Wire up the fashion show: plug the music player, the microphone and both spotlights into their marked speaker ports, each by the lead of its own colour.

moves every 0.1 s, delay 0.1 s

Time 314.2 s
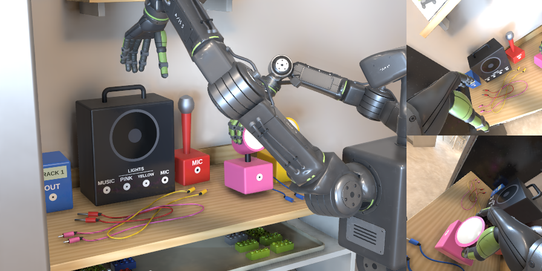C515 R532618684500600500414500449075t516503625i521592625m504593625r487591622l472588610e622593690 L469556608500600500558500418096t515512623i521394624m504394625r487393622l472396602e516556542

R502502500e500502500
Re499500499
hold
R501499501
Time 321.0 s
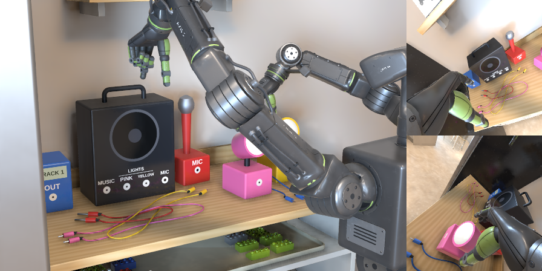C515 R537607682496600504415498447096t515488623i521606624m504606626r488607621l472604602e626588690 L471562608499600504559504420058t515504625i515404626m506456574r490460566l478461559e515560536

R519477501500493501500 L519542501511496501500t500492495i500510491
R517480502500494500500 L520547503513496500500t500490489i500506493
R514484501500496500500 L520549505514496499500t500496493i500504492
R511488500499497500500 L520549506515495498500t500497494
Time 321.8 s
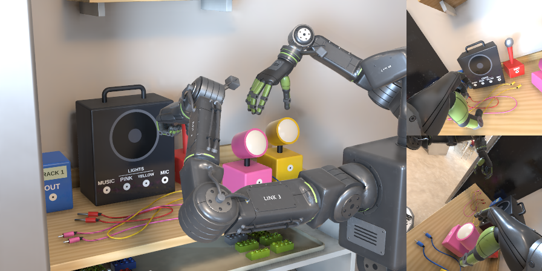C515 R546596683494600502421497438096t515488623i521606624m504606626r488607621l472604602e630584690 L485602614500589545571532437036t514489614i515418615m506456574r490460566l479461559e502607514

L512543523510498488500t501500499e500548510
L510538527507498488500e501523505
L508528527503499491500e499490499
L504518523500499495500e499456492
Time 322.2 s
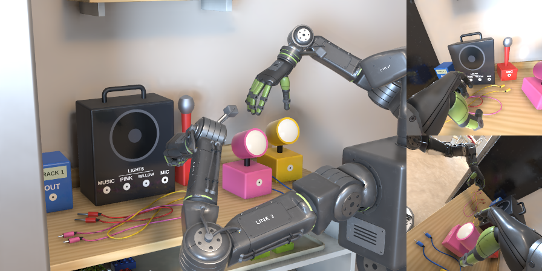C515 R546596683494600502421497438096t515488623i521606624m504606626r488607621l472604602e630584690 L490620625512581557578528444037t515489613i515418614m506456574r490460566l479461559e501629518

L501512519499498496500e503427490
L501512519498498496500e506416500
L504513525496498497500e504418522
L506513533494498497500
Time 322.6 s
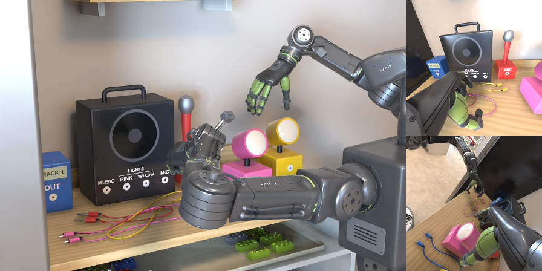C515 R546596683494600503421497438096t515488623i521606624m504606626r488607621l472604602e630584690 L491626634517582555581521445037t515489613i515418614m506456574r490460566l479461559e502602516

L507514540493498498500
L508515545492497498500
L510516547491497498500
L512517548491498498500e503479571
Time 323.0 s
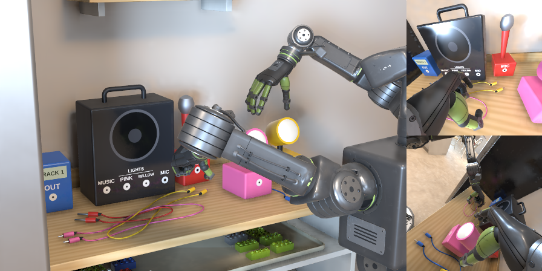C515 R546596683494600502421497438096t515488623i521606624m504606626r488607621l472604602e630584690 L493634652519587546583511446037t515489613i515418614m506456574r490460566l479461559e501576538

L513518547492499498500e499498564
L512520542493499497500e496512554
L510521535495499497500e495518543
L508520526e497516533
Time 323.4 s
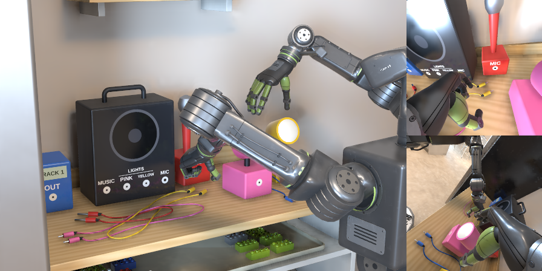C515 R546596683494600503421497438096t515488623i521606624m504606626r488607621l472604602e630584690 L498644671522591536584501446037t515489613i515418614m506456574r490460566l479461559e501573565

L506519518
L504517510
L503513504
hold
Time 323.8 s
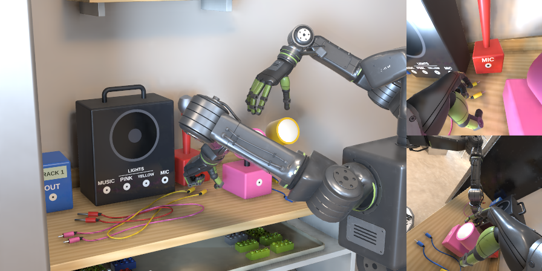C515 R546596683494600502421497438096t515488623i521606624m504606626r488607621l472604602e630584690 L500652678523591535584500446037t515489613i515418614m506456574r490460566l479461559e500579576

L501500500
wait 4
L502498499
R501499500
hold
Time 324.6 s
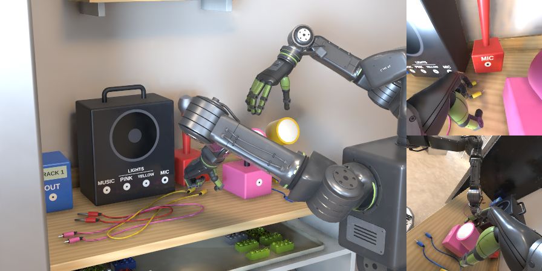C515 R546596683494600502421497438096t515488623i521606624m504606626r488607621l472604602e630584690 L500653678523591535584500446037t515489613i515418614m506456574r490460566l479461559e500579577

L501498499
hold
R501499499
L501502501
L502508503
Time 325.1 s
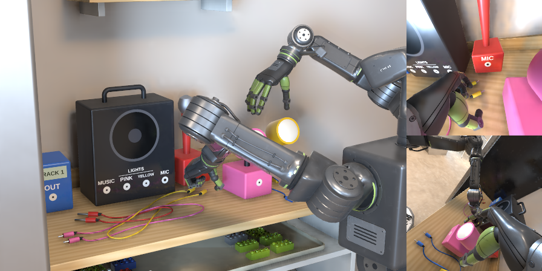C515 R546596683494600502421497438096t515488623i521606624m504606626r488607621l472604602e630584690 L500653678523591535584500446037t515489613i515418614m506456574r490460566l479461559e500579577

L503511503
L502509502
L501506500
L502504499
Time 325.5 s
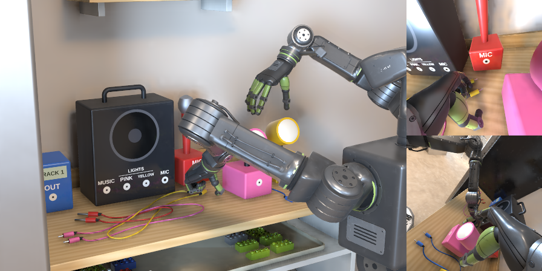C515 R546596683494600502421497438096t515488623i521606624m504606626r488607621l472604602e630584690 L501657679523591535584500446037t515489613i515418614m506456574r490460566l479461559e499581579

L502503499
L502502499
L504501498
L508501496
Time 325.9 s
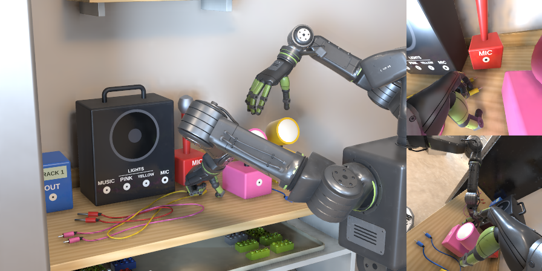C515 R546596683494600503421497438096t515488623i521606624m504606626r488607621l472604602e630584690 L501658679523591536584500446037t515489613i515417614m506456574r490460566l479461559e499582580

L509501495t500501501
hold
L502501498500500500500t499502501
Li499501500
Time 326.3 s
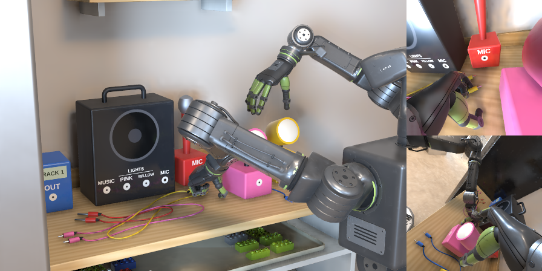C515 R546596683494600502421497438096t515488623i521606624m504606626r488607621l472604602e630584690 L503658678523591536584500446036t516488613i515417614m506456574r490460566l479461559e499582579

hold
L502502500t500496494i501505493
L502505500
L500506501t500496495i501504495
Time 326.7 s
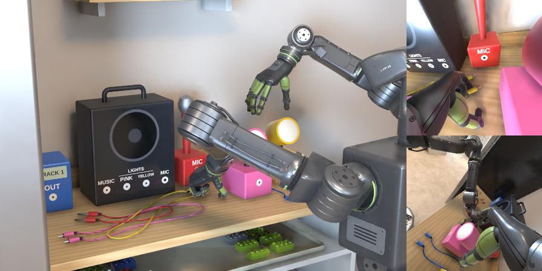C515 R546596683494600502421497438096t515488623i521606624m504606626r488607621l472604602e630584690 L504659678523591536584500446032t516486610i516421610m506456574r490460566l479461559e499582579

L499504501t500496498i500504499
L498503501t500495499i500505500
L497503501t500495500i501505500
L497502501t500496500i501505500
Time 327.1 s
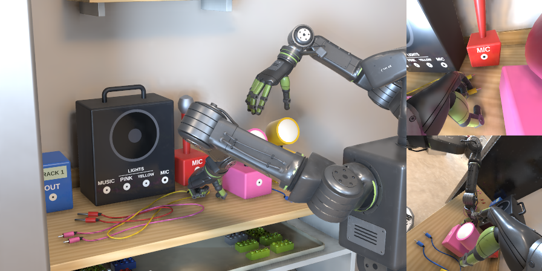C515 R546596683494600503421497438096t515488623i521606624m504606626r488607621l472604602e630584690 L503660678523591536584500446025t517481606i516426607m506456574r490460566l479461559e499583580

L498502501t499497500i500505500
L498502501t499497500i500504500
L498502501t499497500i500504500
L497502501t499496500i500504500
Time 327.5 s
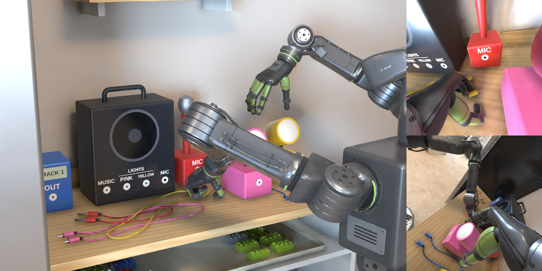C515 R546596683494600502421497438096t515488623i521606624m504606626r488607621l472604602e630584690 L502661679523591536584500446019t518479606i517432607m506457574r490460566l479461559e499583580

L497502501t499496501i500504501
L497501501t499496501i500504501
L497502501t500496500i501504500
L496502502t500495500i501505500
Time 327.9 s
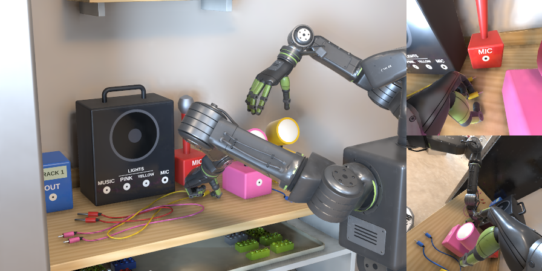C515 R546596683494600502421497438096t515488623i521606624m504606626r488607621l472604602e630584690 L500660680523591536584500446013t518475607i518437608m506457574r490460566l479461559e499584581

L496502502t500495500i501505500
L496501502t499501500i500504500
Li500504500
Li500504501
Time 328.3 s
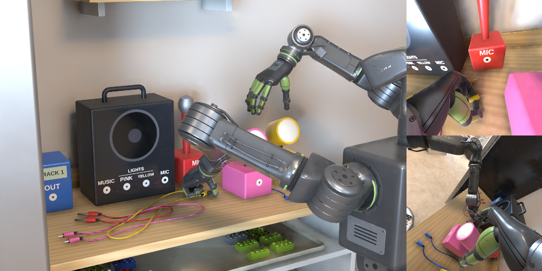C515 R546596683494600502421497438096t515488623i521606624m504606626r488607621l472604602e630584690 L499661681523591536584500446008t518472606i519443607m506457574r490460566l479461559e499584581

Li500504501
Li500504500
Lt500495499i501503498m500500499r500500499
Lt500489497i502507495m500500497r500500497l500500498
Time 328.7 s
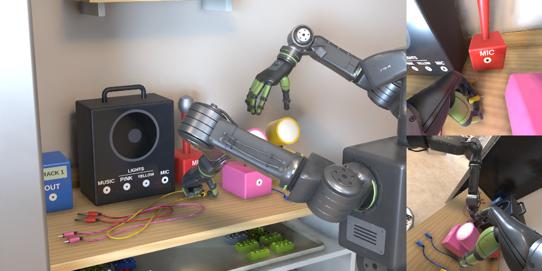C515 R546596683494600502421497438096t515488623i521606624m504606626r488607621l472604602e630584690 L498661681523591536584500446006t518474606i519448608m506457574r490460566l479461559e499584581

Lt501485495i503511492m500500497
Lm500500497r500500497l501500497
Lt500489495i502515491m500500497r500500497
Li503514492m500500497r500500497l501500498
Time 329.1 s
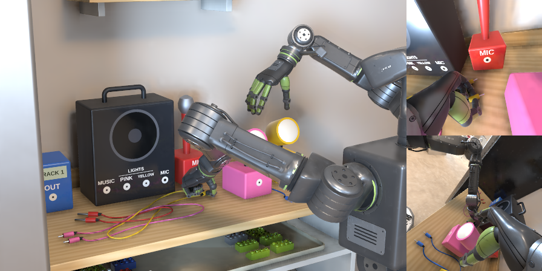C515 R546596683494600502421497438096t515488623i521606624m504606626r488607621l472604602e630584690 L499661681523591536584500446000t519467606i519447608m506457570r490460563l479461557e499584581

Lt500486491i504518487m500500497r500500497l500500498
Lt502477484i506525478m500500497r500500497l500500498
Lt503475482i507527476m500500497l500500498
Lm500500497r500499498l500499498
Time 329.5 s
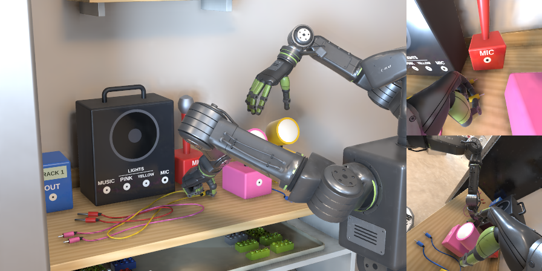C515 R546596683494600502421497438096t515488623i521606624m504606626r488607621l472604602e630584690 L499661681523591536584500446000t519467606i519446608m506456567r490460560l479460554e499584581

L500500499m500499498
L500498499t502476482i507527476m500499498r500499498l500499499
L500495500i507528474r499499499l500499499
L501490500t502479484i507527476m500499499r499499499l500499499
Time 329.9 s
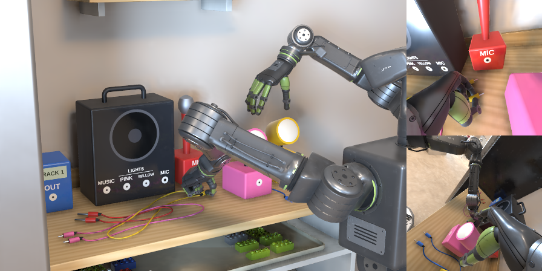C515 R546596683494600502421497438096t515488623i521606624m504606626r488607621l472604602e630584690 L498660681523591536584500446000t519465606i519446609m506456563r491459557l479459552e499584581

L502487499t501482487i506524480m500499498r500499498l500499498
L502491499t500487491i505521484m500499498
Lt500491493i504517487r500499498
Li504517488r499498499
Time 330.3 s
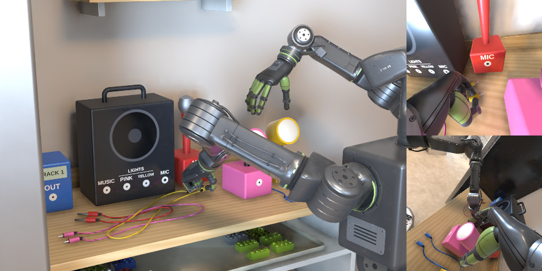C515 R546596683494600502421497438096t515488623i521606624m504606626r488607621l472604602e630584690 L498657681523591536584500446000t519466607i519446609m506454561r490458555l478458550e499581580

Lm500500501r499498500
hold
R502498499e502496500 L501497499
R502493499e502491500 L501492499t499491494l500500501e500494500
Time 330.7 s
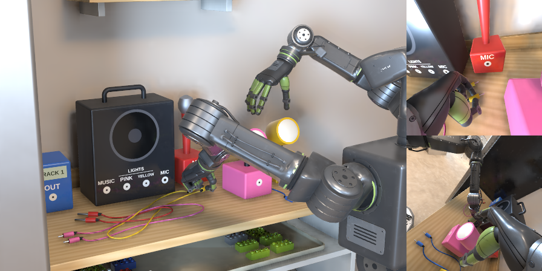C515 R546596683494600502421497438096t515488623i521606624m504606626r488607621l472604602e630584690 L498657681523591536584500446001t519466607i519446609m506454562r490457555l478458550e499582580

R502485500e500486500 L501485499e500488501
R501480500e499482500 L502480500e500482501
R501475499e498478499 L501475500e501478501
R501473499e498477498 L501473499e501476500
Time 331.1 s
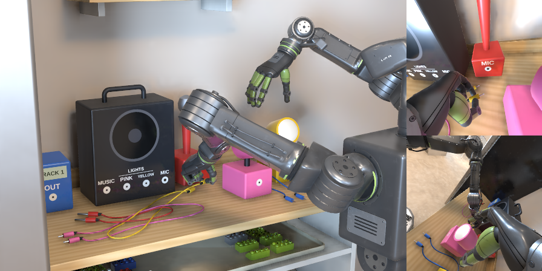C515 R546591683494600503421497438096t515488623i521606624m504606626r488607621l472604602e631578690 L498651681523591536584500446001t518466607i519446609m506454562r490457555l478458551e499576580

R502474499e498477499 L501473499e501477500
R502476499e499479500 L501476499e500479501
R501477499e499479500 L501477500e500479501
R501477500e499478500 L501477500e500479502
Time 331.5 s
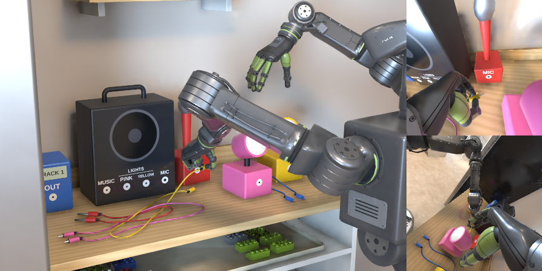C515 R546579683494600502421497438096t515488623i521606624m504606626r488607621l472604602e630568689 L498639681523591536584500446001t518466607i519446609m506454562r490457555l478458551e500566580

R501477500e500478500 L502476500e501478501
R502478499e500479500 L502477499e501479501
R502479499e500481500 L502479499e500480501
R502478499e499480500 L501478499e500480501
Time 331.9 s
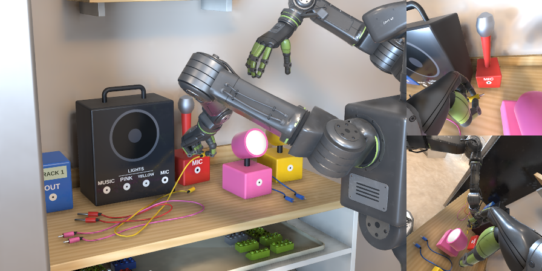C515 R546569683494600502421497438096t515488623i521606624m504606626r488607621l472604602e630558689 L498629681523591536584500446001t518466607i519446609m506454562r490457555l478458551e500556580

R501478499e499479500 L501478500e500479502
R501478499e499479500 L501478500e500479502
R502481499e500481501 L501481499e500481502
R502486500e501485502 L501486499e499485503
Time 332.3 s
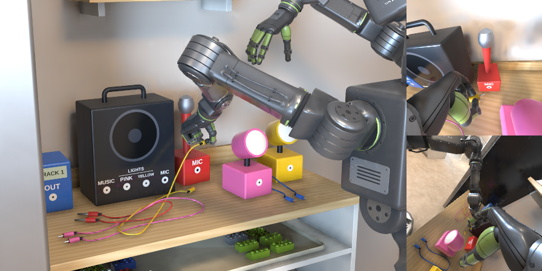C515 R546561683494600502421497438096t515488623i521606624m504606626r488607621l472604602e630549689 L498621681523591536584500446001t518466607i519446609m506454562r490457555l478458551e500547580

R502493500 L502493499e500492503
hold
hold
hold
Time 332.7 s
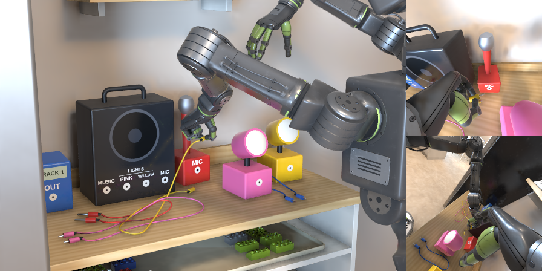C515 R546558683494600502421497438096t515488623i521606624m504606626r488607621l472604602e631545690 L498618681523591536584500446001t518466607i519446609m506454562r490457555l478458551e499543580

hold
hold
hold
hold
L500495492499496499500
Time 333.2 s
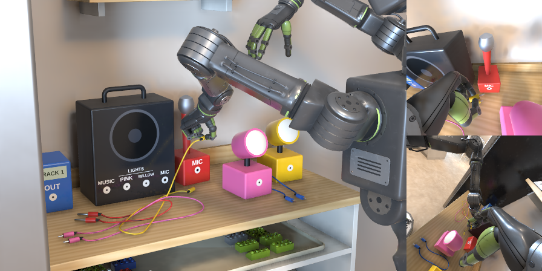C515 R546557683494600502421497438096t515488623i521606624m504606626r488607621l472604602e631545690 L498618681523591536584500446001t518466607i519446609m506454562r490457555l478458551e499543580

L498492483497492497500
L495493471497488495500
L492497462497487495500
L489501454499489496500
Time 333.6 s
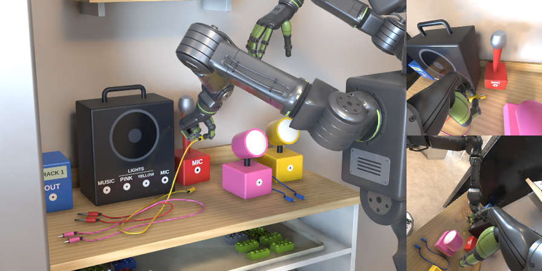C515 R546558683494600502421497438096t515488623i521606624m504606626r488607621l472604602e631545690 L497616674523591536590495456001t518466607i519446609m506454562r490457555l478458551e499540575

L488504449501491497500t500488492i504519486
L488507448504493498500
L488508448506496501500
L487510448508498504500
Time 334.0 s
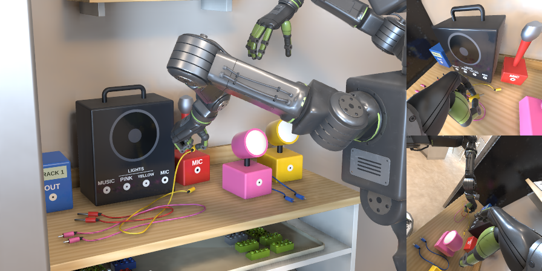C515 R546557683494600502421497438096t515488623i521606624m504606626r488607621l472604602e631545690 L491619650521588542595492470001t518466607i519446609m506454562r490457555l478458551e495544555

L488511450509499505500t500489493i504518487
L490511457510499507500t500486491i504520484
L491510463511498509500t501483489i505522482
L491511469511497510500t502481487i506524479
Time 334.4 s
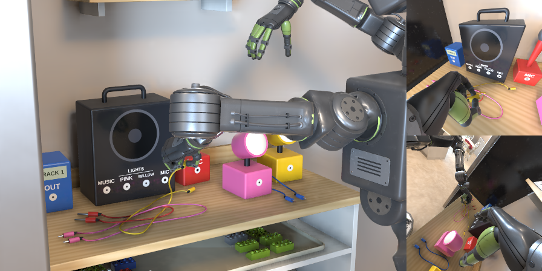C515 R546557683494600503421497438096t515488623i521606624m504606626r488607621l472604602e631545690 L485623632513584553596503471001t518466607i519446609m506454562r490457555l478458551e496564525

L492512474511496512500t502478484i507526476e530565461
L492513480510493513500t502476482i507527473e528554474
L492513488508490512500e517537490
L492513495505487511500e507531504
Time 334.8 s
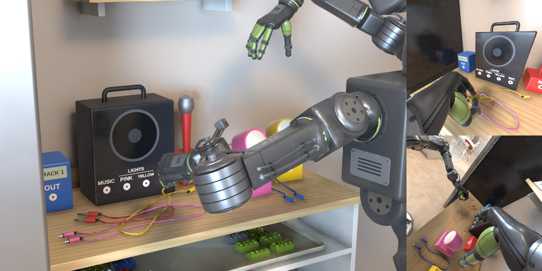C515 R546557683494600503421497438096t515488623i521606624m504606626r488607621l472604602e631545690 L480629620492574567595526482001t518466607i519446609m506454562r490457555l478458551e508592508

L493511502502486508500t502478484i507527475e503535514
L494510508499486506500t501482487i506525478m500500499l500500499e504545523
L495512513496485503500t500486490i505522482m500500498r500499498l500499498
R502499499 L496512519493484500500t500491493i504518486l500499499
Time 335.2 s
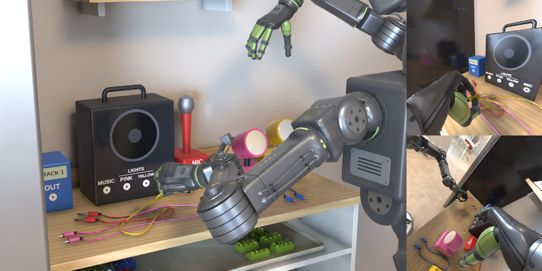C515 R546558683494600503421497438096t515488623i521606624m504606626r488607621l472604602e631545690 L475634621470571564593536503000t518466607i519446609m506454561r490456555l477458550e511608513

L496512524491484498500t500492494i504517487m500500501r500500499l501500500
L495512527490485497500r500500501l501501501
L494513531489486496500
L494513534489487494500e502517568
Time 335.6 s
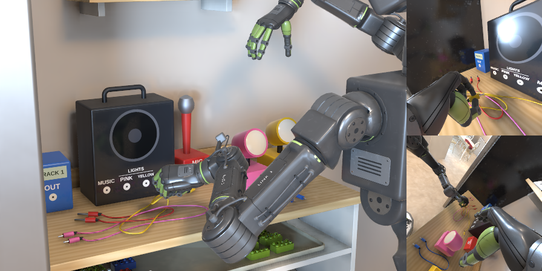C515 R546557683494600503421497438096t515488623i521606624m504606626r488607621l472604602e631545690 L472641631460580545592534520001t518466607i519446609m506454562r490456555l478458550e513628536

L493513537490487494500e503509568
L492512538491487495500t500489493i504518487e506503566
L493510535494488498500t501486491i505520484m500501501r500501500
L494506529497490501500t501483489i505522481
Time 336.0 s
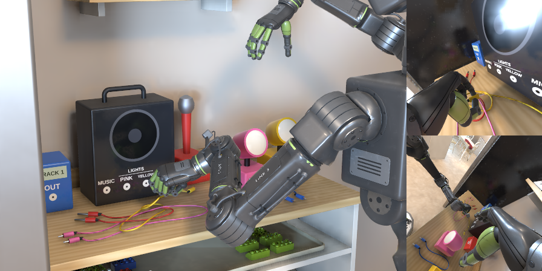C515 R546557683494600503421497438096t515488623i521606624m504606626r488607621l472604602e631545690 L468648646461589525589530533001t518466607i519446609m506454562r490456555l478458550e514633566

L495503522498492503500t501481487i506524479
L496501516499493503500
L498500508500496502500t501486490i505520483m500499498r500499499
Lt500490493i504517487
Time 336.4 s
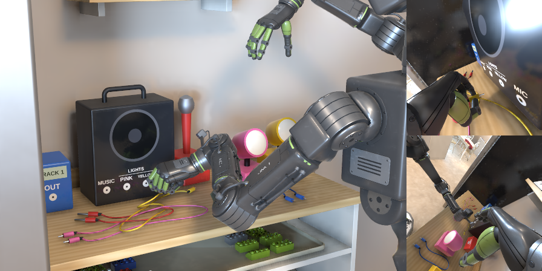C515 R546557683494600503421497438096t515488623i521606624m504606626r488607621l472604602e631545690 L465650655456588517584534543000t518466607i519446609m506455563r490457555l478458550e518632582

Lt500491494i504516488m500500499
Lm500500501
hold
hold
Lr500500501
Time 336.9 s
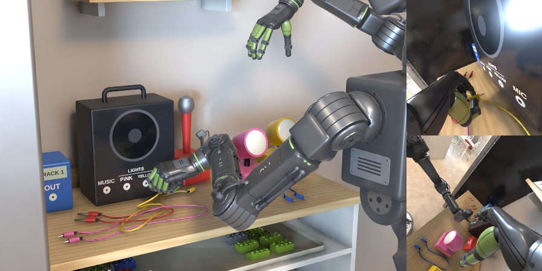C515 R546557683494600502421497438096t515488623i521606624m504606626r488607621l472604602e631545690 L465650655455588518584534543001t518466607i519446609m506454562r490456555l478458550e518632583

hold
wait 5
L496499505500499501500
L492499511501498501500
L491498514502498501500
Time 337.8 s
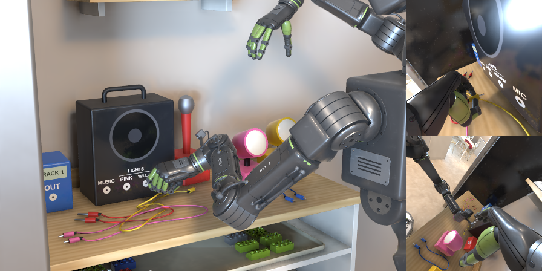C515 R546557683494600503421497438096t515488623i521606624m504606626r488607621l472604602e631545690 L464650656455588517583534543001t518466607i519446609m506454562r490456556l478458550e518631584

L491498514502498501500
L491498513501498501500
L492499513501498501500
L495498509
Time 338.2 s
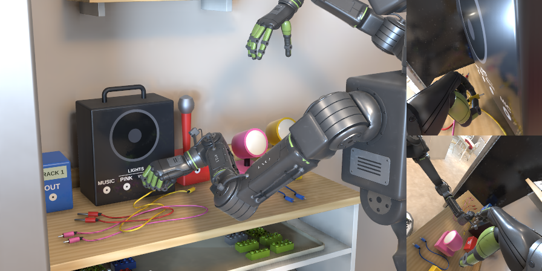C515 R546557683494600502421497438096t515488623i521606624m504606626r488607621l472604602e631545690 L459650662453587517582534547001t518466607i519446609m506454562r490456556l478458550e519628591

L497498506
L498498503
L499498503501500500500
L499499503502500501500
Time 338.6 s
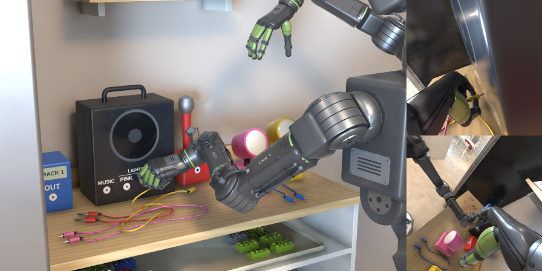C515 R546557683494600502421497438096t515488623i521606624m504606626r488607621l472604602e631545690 L457650666453586517581534548001t518466607i519446609m506454562r490456556l478458550e519626595

L499499503502501501500
L500498502
Lt500489493i504518486
Lt501486491i505520484
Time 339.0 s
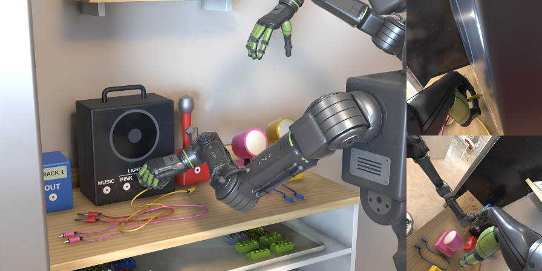C515 R546557683494600503421497438096t515488623i521606624m504606626r488607621l472604602e631545690 L456651667452586519581534548001t517466607i519446609m506454562r490456556l478458550e520626595

Lt501483489i505522481
Lt502481487i506524479
L501498502501500501500t503478485i507526476
L500497505502500501500t503476482i507527473
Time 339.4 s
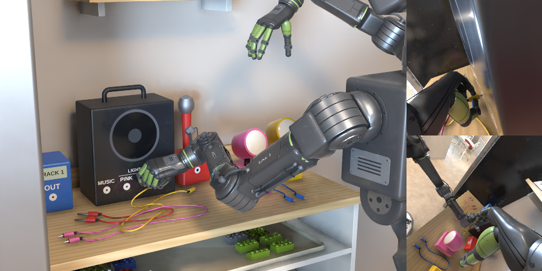C515 R546557683494600502421497438096t515488623i521606624m504606626r488607621l472604602e631545690 L456651667452586519581534548001t517466607i519446609m506454562r490456556l478458550e520626595

L500496508502498501500
L500496508502497502500
L499496509502496502500i508528472
L498496510502495501500
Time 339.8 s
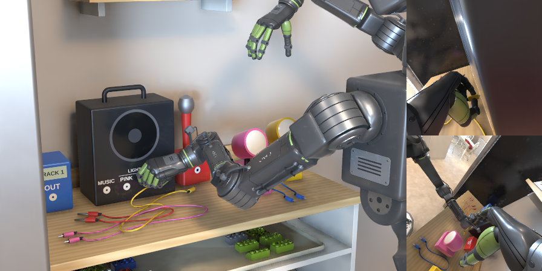C515 R546557683494600503421497438096t515488623i521606624m504606626r488607621l472604602e631545690 L456651668450585520579534551000t516465607i519445609m506454562r490456556l478458550e521624598

L498496508502496501500
hold
L500496503501501500500
L501496501500504500500
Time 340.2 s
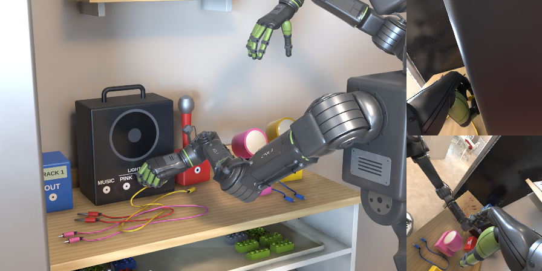C515 R546557683494600503421497438096t515488623i521606624m504606626r488607621l472604602e631545690 L455651670449584518576534556000t515465607i519445609m506454562r490456556l478458550e522622603

L502496498499505500500
L502496495498505499500
L503496495e494500493
L503496496500501500500
